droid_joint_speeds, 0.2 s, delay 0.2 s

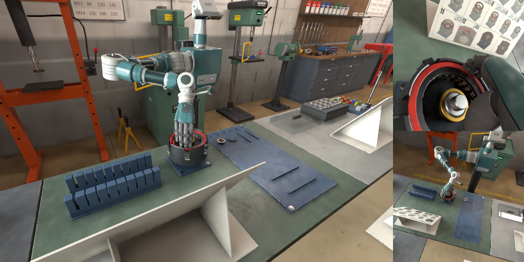R joints 110 76 -117 128 -130 78 -91, 469 -301 116, 4 -1 -100, 86 -51 3, 96, tips 14 -23 117, 21 117 117, 4 117 119, -12 118 115, -28 114 95. Torso joints 695. Base. Camera 1060 -623 524, -75 45 -49, 51 86 2

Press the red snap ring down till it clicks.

[0.40, 0.02, -0.07, 0.00, 0.27, 0.14, -0.16, 0.00, -0.010, -0.001, -0.001, -0.007, 0.002, 0.001, -0.009, 0.003, -0.002, -0.005, 0.002, -0.001, 0.000, 0.000, 0.000, -0.004, 0.002, -0.001, 0.00]
